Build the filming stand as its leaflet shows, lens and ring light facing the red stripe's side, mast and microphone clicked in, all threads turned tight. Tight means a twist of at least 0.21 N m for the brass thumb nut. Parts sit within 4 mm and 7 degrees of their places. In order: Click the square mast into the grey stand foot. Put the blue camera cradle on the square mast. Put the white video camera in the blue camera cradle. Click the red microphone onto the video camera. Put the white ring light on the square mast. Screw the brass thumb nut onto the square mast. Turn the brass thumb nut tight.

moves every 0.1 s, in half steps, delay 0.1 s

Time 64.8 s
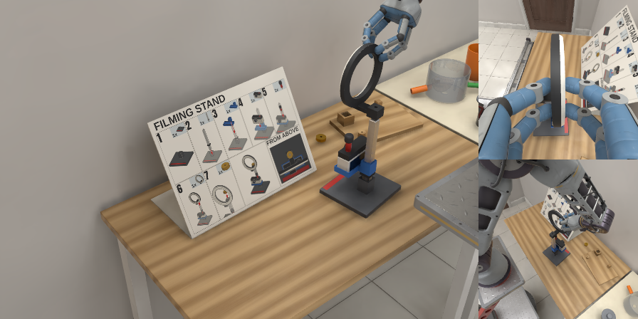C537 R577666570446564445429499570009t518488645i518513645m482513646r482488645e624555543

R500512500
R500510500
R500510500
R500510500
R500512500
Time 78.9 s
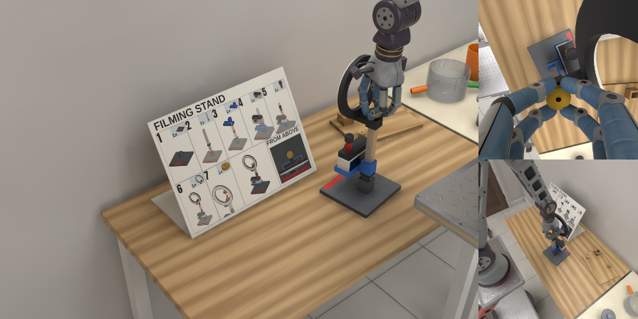C537 R576695552495600505455493589004t519491645i518510646m482509646r482490645e606546519

R500502500507386495500t499494500i500503499m500505500r500496500
R500500500505382495500m500506500r500495500
R500500500505382493500t499495500i500503500m500506500r500497500
R500500500507382493500t500499500i500501500r500499500
R500500500507382495500t500501500m500500501r500501500
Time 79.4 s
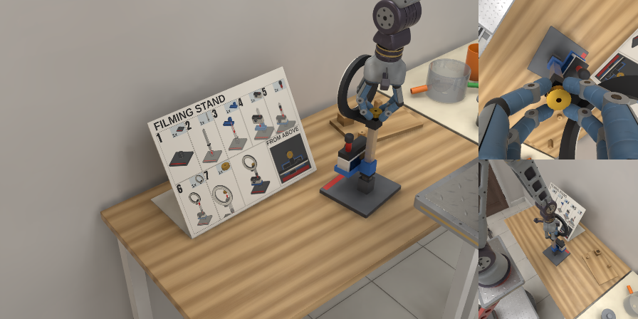C537 R577695552495600505400494507013t518485645i518514645m482514645r482485645e605546519

R500500500507382495500t500501501i500501501m500500501r500500501
R500500500507382493500t500499501i500502501m500500501r500499501
R500500500507382493500m500501501r500498501
R500500500505382493500
R500500500505382493500m500501500
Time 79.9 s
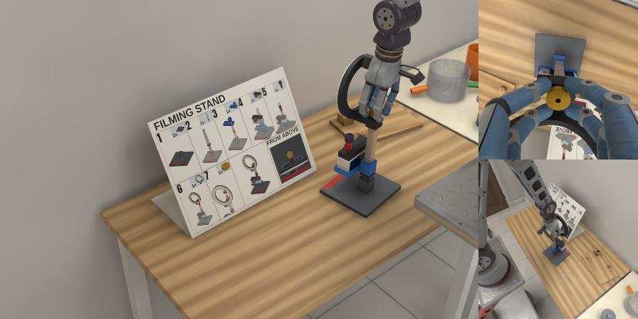C537 R577696552494600506451502413015t519484646i518516646m482516646r482485646e605546519

R500500500507382495500
R500500500507392495500
R500500500505432497500
R500500500500476498500
hold
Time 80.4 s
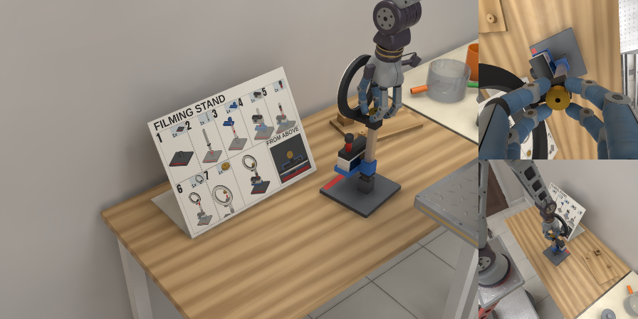C537 R576696552494600506543508410016t519484646i518516646m482516646r482484646e605546519

hold
R500500500500502500500t500501500i500499500m500499500r500501500
Rt500505500i500496500m500495500r500504500
R498500500500504500500
R498500500500506500500t500504500i500496500m500495500r500504500
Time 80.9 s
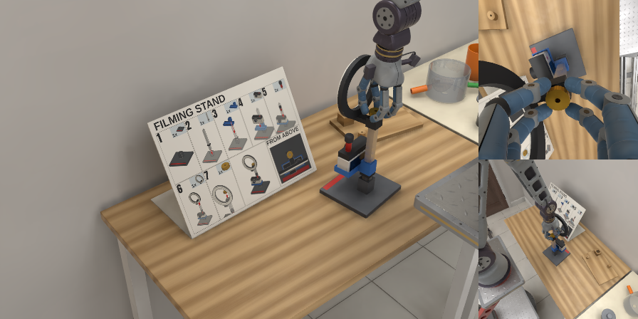C537 R577696552495600505544507410014t519485646i518515646m482516646r482485646e605546519

R500500500500512502500t500502499i500497499m500497499r500503499
R500500500500528502500t500506498i500492497m500492497r500508497
R500500500497566504500t500504498i500494498m500494497r500506498
R500500500495600505500t500505498i500494498m500493497r500506498
R500500500493614507500t500505498i500494498m500493497r500506498
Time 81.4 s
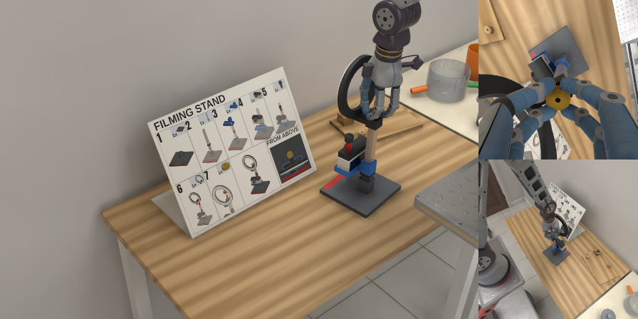C537 R576696552495600506517507402004t519490646i518510645m482510646r482490645e605546519

R500500500493618507500t500506498i500492497m500492497r500508497
R500498500493618507500t500507497i500491496m500490496r500509496
R500498500493618507500i500490495m500489495r500510495
R500500500495618507500t499507497m500489495
R500498500495618505500i500490496m500489495r500510496
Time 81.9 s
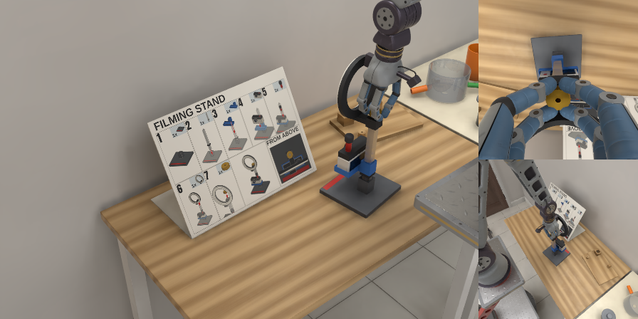C537 R576696552494600505420499440002t519491645i518509645m482509645r482492645e605546519

R500498500493618507500t499507497i500490496
R500498500493618507500m500488495
R500498500493618507500
R500498500495618507500
R500498500495618507500i500491496m500490496r500508497
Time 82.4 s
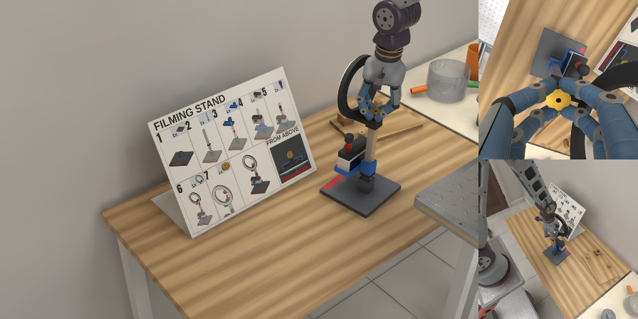C537 R576696552495600505411493546001t519491645i518508645m482509645r482492645e605547519

R500498500493610507500t500506498m500491496r500507497
R500498500495568505500i500492497
R500498500500524502500m500492497r500506498
R500498500500504500500t499505498i500493497m500493497r500505498
Rt499503498i500495497m500495498r500503499
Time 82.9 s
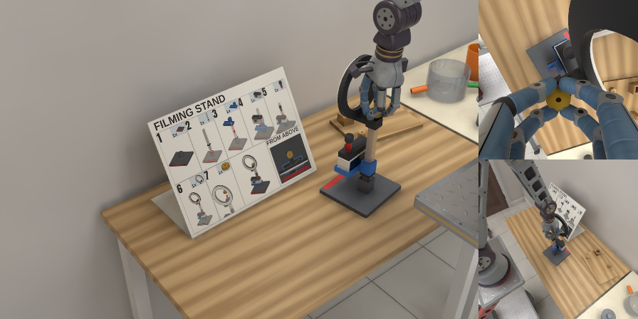C537 R576696552494600506467493594001t519491646i518509646m482509645r482492645e605546519

Rt499502499i500496498m500496499r500501500
Rt500502499i500498499m500498499r500501500
R500500500500498500500t500501500i500499500m500499500r500501500
R500500500500496500500i500500501m500500499r500501500
R500500500502486500500t500500499i500501500r500500499
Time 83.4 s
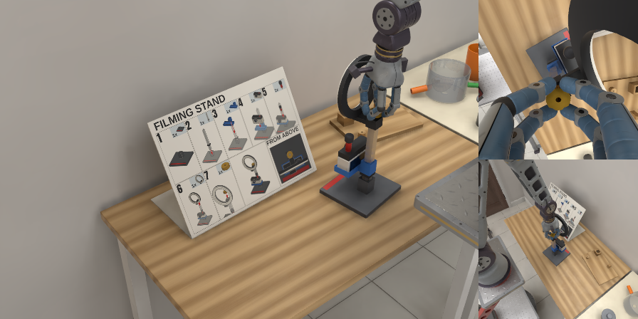C537 R576696552495600506466493594004t519490646i518510646m482510646r482491645e605546519

R500500500502470500500t500499500m500501500r500499500
R500500500503434496500i500501499
R500500500505400495500t500496500i500502499m500504500r500497500
R500500500507384493500t499493500i500505499m500507500r500495500
R500500500507382493500t499492501i500506500m500508501r500493501
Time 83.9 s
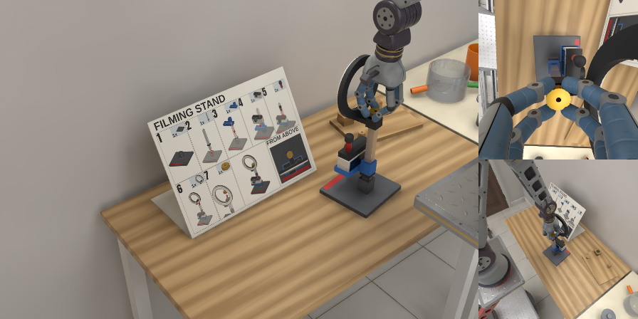C537 R577696552494600506413492549011t519487646i518514646m482513645r482487645e605546519

R498500500507382493500t499495501i500505500r500495501
R500500500505382493500t500499501i500502501m500502501r500498501
R500500500505382493500t500501500
R500500500507382495500i500499500m500499500
R500500500507382495500i500499500
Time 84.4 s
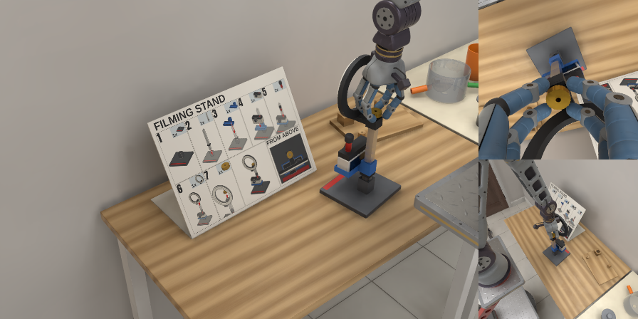C537 R576696552494600506412498453019t518483647i518518647m482518647r482483647e605546519

R500500500507384493500
R500500500507384493500
R500500500507382493500
R500500500507382493500
R500500500505390493500
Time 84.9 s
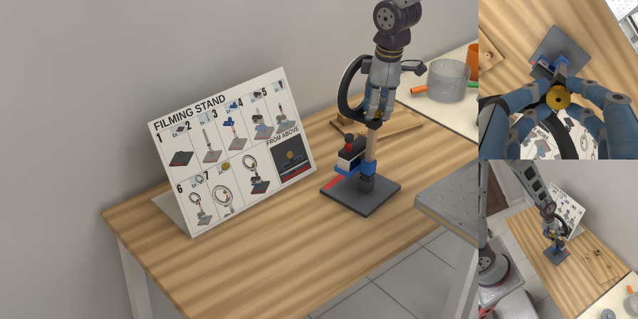C537 R576696552494600506504506400018t518483647i518517647m482517646r482483647e605546519

R500500500503432496500
R500500500502476498500
hold
R500500500500500500500
hold
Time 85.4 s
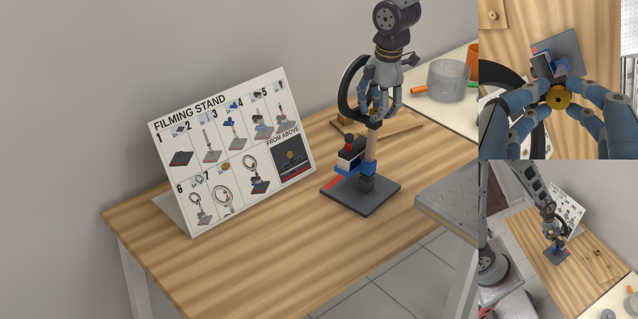C537 R576696552495600506544508411018t518483647i518517647m482517646r482483647e605546519

hold
R500500500500502500500t500502500i500498500m500499500r500502500
Rt500505500i500495500m500495500r500505500
R500500500500502500500t500505500
R500500500500506500500t500505500i500495500m500495500r500505500
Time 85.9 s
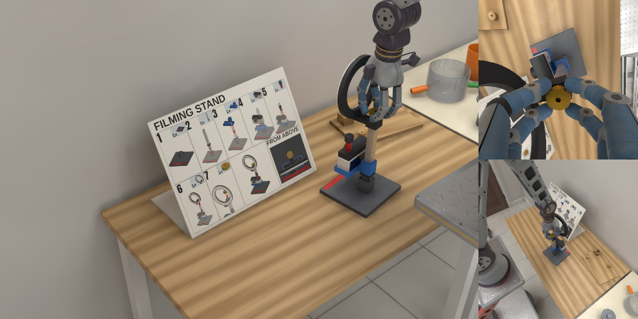C537 R576696552495600506543508410013t518486647i518514647m482515647r482486647e605546519

R500500498500514502500t500502499i500497499m500497499r500503499
R500500498498528502500t500506498i500492497m500492497r500508497
R500500500495564503500t500509495i500487494m500487494r500513494
R500500500495598505500t500508496i500489495m500489495r500511495
R500500500493614507500t500505498i500493497m500493497r500507497
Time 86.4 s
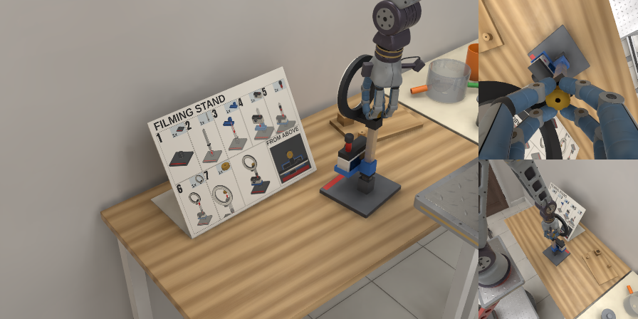C537 R576696552494600506507506400002t519491645i518508645m482509645r482491645e605546519

R500498500493618507500t500505498i500492497m500492497r500508496
R500498500493618507500t500506497i500491496m500491496r500510495
R500500500493618507500t500508497i500489495m500489495r500512495
R502498500493618507500
R500498500493618505500i500489495m500489495
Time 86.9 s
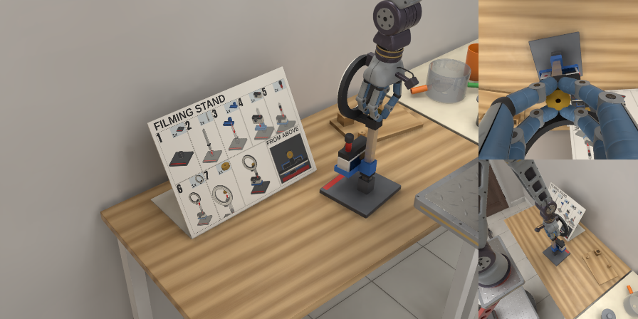C537 R576696552494600505409497459000t519492645i518508645m482509645r482492645e605547519

R500498500493618505500
R500498500493618507500t499505498i500491496m500491496r500509496
R500498500495618507500t499504499i500492497m500492497r500507497
R500498500495618507500t499503499i500493498m500493498r500506498
R500498500493618507500t499503499i500494497m500494498r500505498
